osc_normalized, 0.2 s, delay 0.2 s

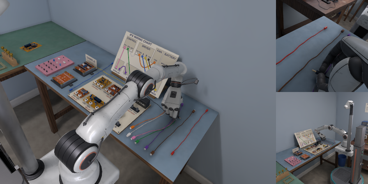R 688 -106 828, 7 -25 -97, -97 -26 0, 0, tips 25 51 155, 26 74 157, 9 64 89, -14 60 80, -31 59 72. Base. Camera -134 -354 1719, 62 42 -66, 63 -77 11

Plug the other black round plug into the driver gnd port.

[-0.005, 0.030, 0.089, 0.000, 0.000, 0.000, 1.00, -0.007, -0.037, 0.020, -0.011, 0.032, 0.026, 0.000, -0.004, 0.003, 0.000, 0.000, 0.000, 0.000, 0.000, 0.000, 0.000, 0.000, 0.000]
